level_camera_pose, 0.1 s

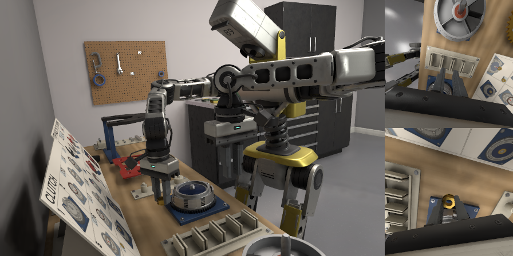R -111 349 660, 0 100 -1, -81 1 59, 26. L 77 226 536, 0 100 0, -89 0 -46, 18. Base. Camera 416, -1 22 98, 100 7 0
R472587415500600499419501559026 L519556384500600500411500454018 B500500500

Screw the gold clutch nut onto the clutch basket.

R476582419501600500411500546000
